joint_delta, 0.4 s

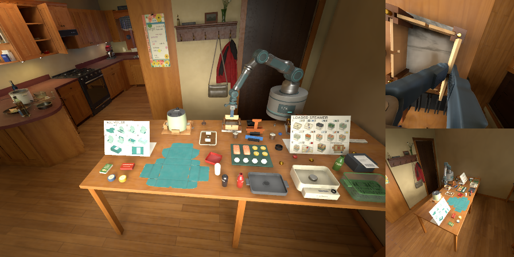R joints 58 56 94 -2 29 -158, 333 -497 879, -1 -1 -100, -98 -19 1, 5. Torso joints 318. Base. Camera 1851 -239 1730, -76 -36 -55, -38 92 -7

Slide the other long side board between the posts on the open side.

R500536486499476502495 B500500500
